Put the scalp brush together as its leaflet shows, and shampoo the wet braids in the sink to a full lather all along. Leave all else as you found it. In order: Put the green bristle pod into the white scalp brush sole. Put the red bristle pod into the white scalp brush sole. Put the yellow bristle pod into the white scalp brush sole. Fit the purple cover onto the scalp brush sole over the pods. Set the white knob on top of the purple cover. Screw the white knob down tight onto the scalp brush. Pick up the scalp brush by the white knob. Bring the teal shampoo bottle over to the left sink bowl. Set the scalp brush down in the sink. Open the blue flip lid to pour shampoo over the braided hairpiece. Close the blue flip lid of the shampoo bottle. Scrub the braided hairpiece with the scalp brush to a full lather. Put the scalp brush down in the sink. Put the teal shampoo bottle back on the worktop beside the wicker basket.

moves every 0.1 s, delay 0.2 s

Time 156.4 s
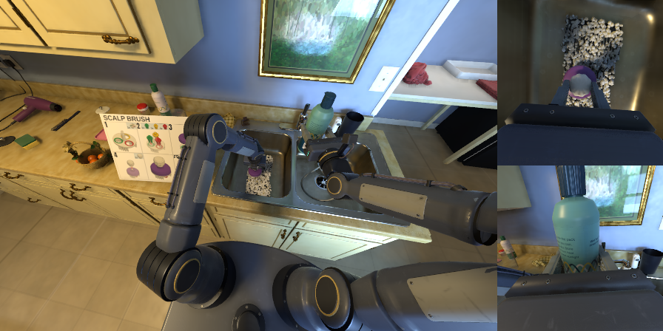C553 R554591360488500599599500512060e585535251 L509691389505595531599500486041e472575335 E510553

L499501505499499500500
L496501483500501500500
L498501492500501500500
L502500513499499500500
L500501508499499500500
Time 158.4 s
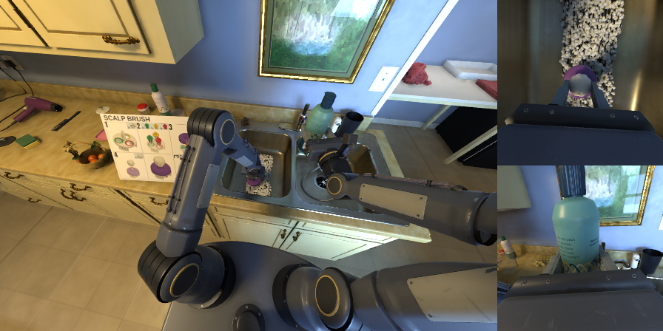C553 R554590360488500599599500512060e584535252 L507691377505595531599500483041e478567329 E510553

L499501492500501500500
L502501513500499500500
L500501508499499500500
L497501486500501500500
L497501480
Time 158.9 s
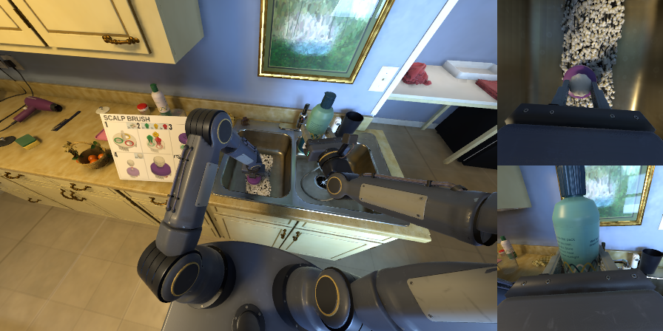C553 R554590360488500599599500512060e584535251 L508691379505595531599500484041e476568330 E510553

hold
hold
hold
L497493486
L495488475500501500500
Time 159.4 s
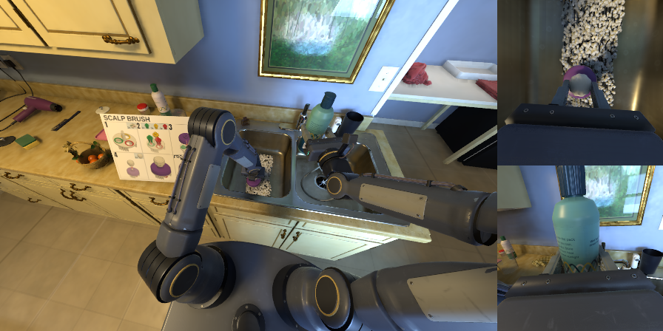C553 R554590360488500599599500512060e584535251 L507691374505595531598500483041e478566328 E510553

L496495477
L498508484500501500500
L497510481
L496504477
L499502494
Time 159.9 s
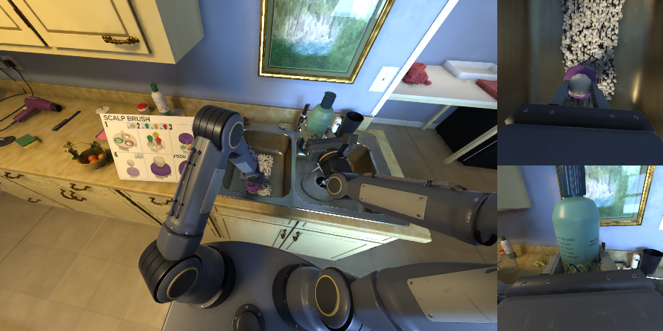C553 R554590360488500599599500512060e584535251 L506691365506595531598500481041e483562322 E510553

L502501516
L499501506
L496501484
L499501492
L502501514
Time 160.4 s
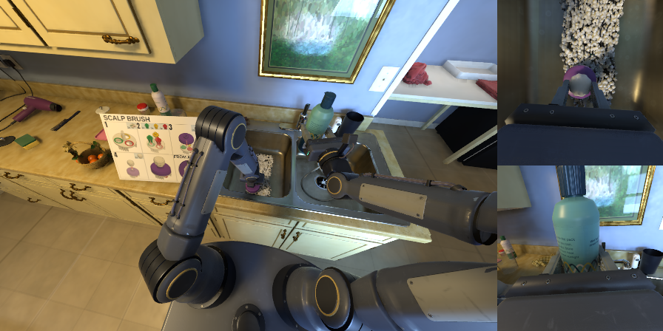C553 R554591360488500599599500512060e585535251 L505691363506595531598500481041e485563321 E510553

L499501506
L496501484
L499501492
L502501514
L499501509
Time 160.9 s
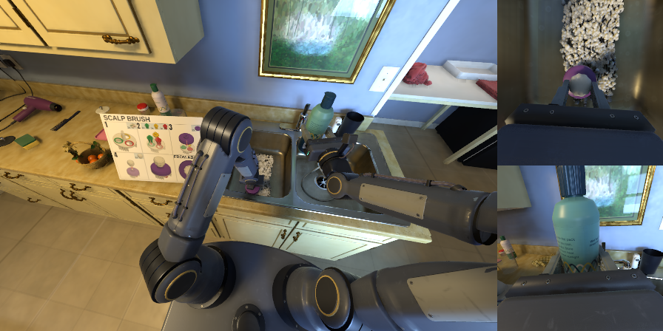C553 R554591360488500599599500512060e585535251 L505691361506595531598500481041e488562319 E510553

L496500487
L497500480
hold
hold
hold
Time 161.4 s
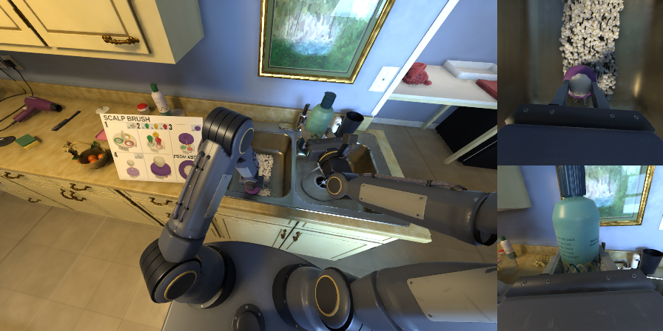C553 R554590360488500599599500512060e584535251 L505691361506595531598500481041e489562319 E510553

hold
hold
hold
hold
L511493504e487499506
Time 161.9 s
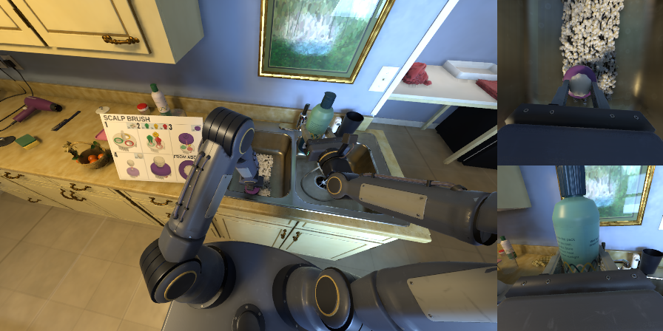C553 R554590360488500599599500512060e584535251 L505691361506595531598500481041e489562318 E510553

L522488508e481499510
L520496508e491505510
L511508502500500499500e508510505
L503510488e521505492
L499503480
